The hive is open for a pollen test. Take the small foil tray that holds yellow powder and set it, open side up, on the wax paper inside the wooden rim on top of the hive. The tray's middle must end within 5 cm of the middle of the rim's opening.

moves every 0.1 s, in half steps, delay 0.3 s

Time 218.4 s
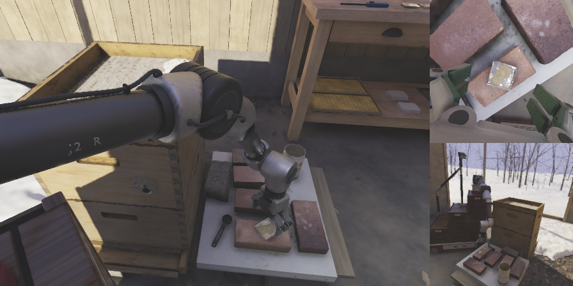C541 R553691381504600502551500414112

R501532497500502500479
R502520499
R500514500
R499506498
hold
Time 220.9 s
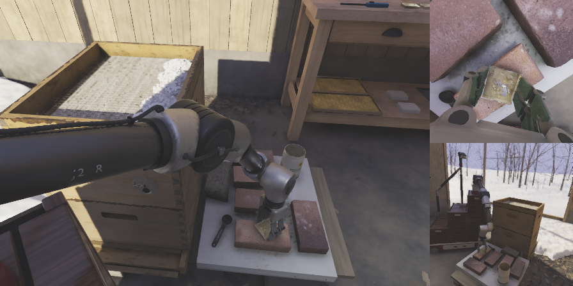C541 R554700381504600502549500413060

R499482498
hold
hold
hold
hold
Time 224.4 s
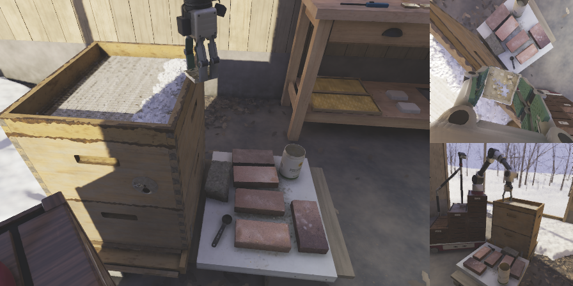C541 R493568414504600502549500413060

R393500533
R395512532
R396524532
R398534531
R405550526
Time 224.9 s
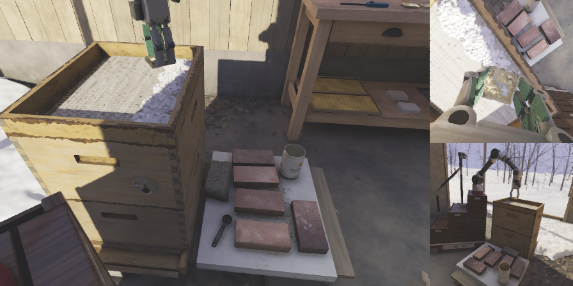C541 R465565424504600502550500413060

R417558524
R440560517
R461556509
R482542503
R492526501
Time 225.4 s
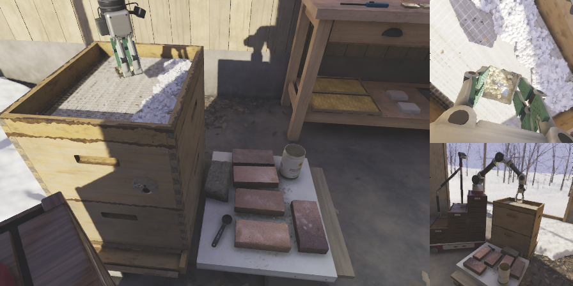C541 R440577432504600502550499413060

R499510498
hold
R501496497
hold
hold
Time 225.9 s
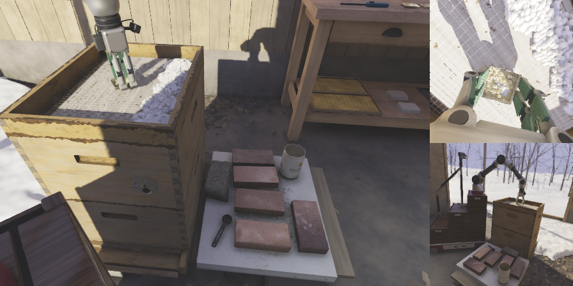C541 R436586433504600502550500413060

R499502498
R499508498
R499510498
R500508496500500500517
R500504496
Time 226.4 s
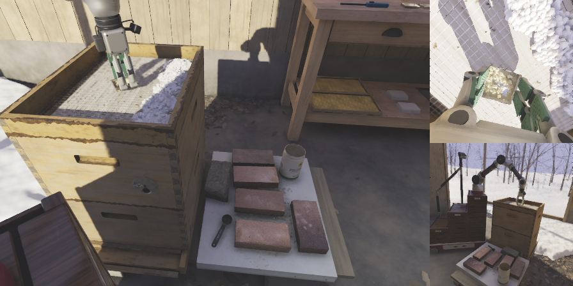C541 R436587433503600502550500413060

hold
hold
hold
hold
R499494498500500500535
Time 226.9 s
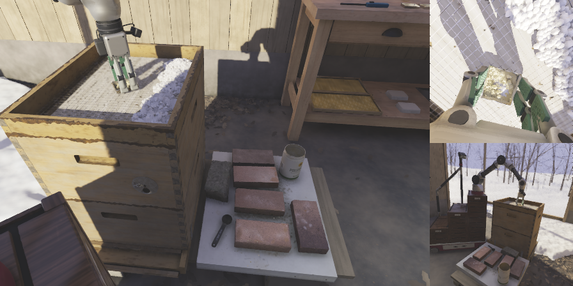C541 R437589433503600502550500413068

R499482498
R499464498
R499438498
R499418498
R501410497
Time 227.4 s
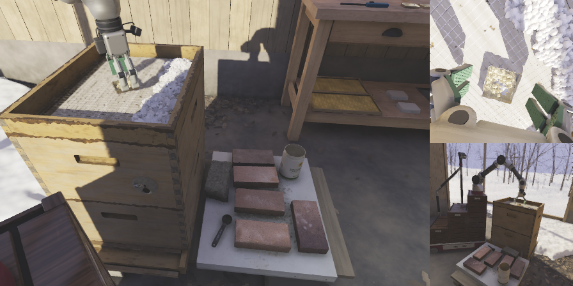C541 R437587433503600502550500413112

R501412497
R499430498
R499454498
R499478498
hold
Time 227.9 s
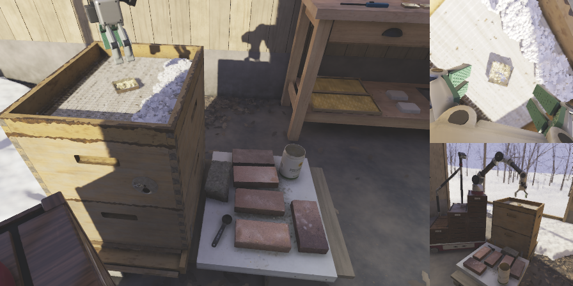C541 R437566433503600502550500413112

hold
hold
hold
hold
hold
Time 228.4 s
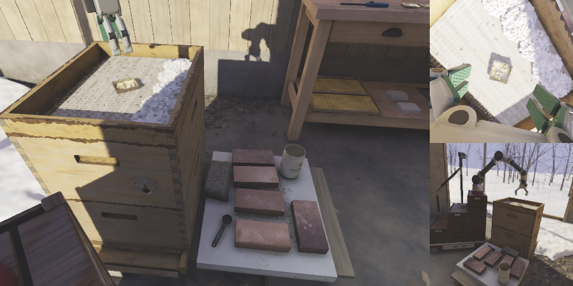C541 R436563433503600502550500413112

hold
hold
hold
hold
hold
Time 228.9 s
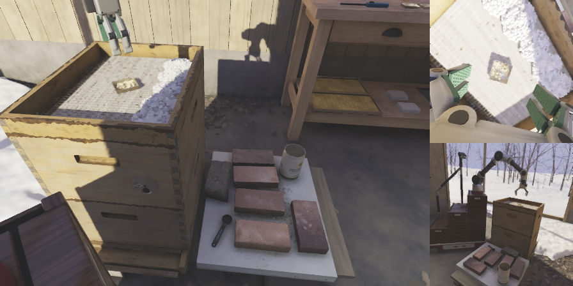C541 R436563433503600502550500413112

done
